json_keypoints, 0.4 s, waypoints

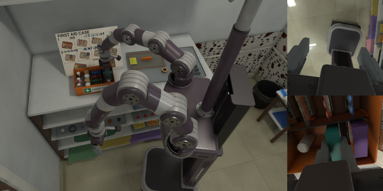R 527 -405 74, 0 2 -100, 33 -95 -2, 22. L 420 179 212, 0 0 -100, 0 -100 0, 94. Base. Camera 195 598 1168, 5 -60 -80, -99 -10 2
{"right": {"points": [527.1, -407.0, 193.8, 520.4, -384.8, 74.2, 534.1, -424.5, 73.5]}, "left": {"points": [419.8, 178.6, 331.9, 419.5, 121.9, 211.8, 419.5, 235.9, 212.0]}, "base": [0.0, 0.0, 0.000]}

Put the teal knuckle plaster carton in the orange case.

{"right": {"points": [527.3, -406.2, 192.5, 519.1, -379.4, 73.0, 536.0, -428.6, 72.1]}, "left": {"points": [419.8, 178.8, 331.9, 419.5, 122.0, 211.8, 419.5, 236.0, 212.0]}}
